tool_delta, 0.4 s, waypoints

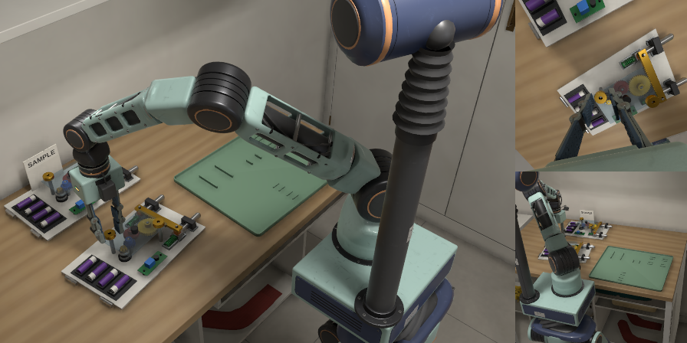R -339 979 965, 0 100 1, 76 0 65, 35. Base. Camera 1068, 0 64 77, 100 0 0

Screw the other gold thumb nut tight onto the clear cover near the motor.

R500500500500500394499 B500500500
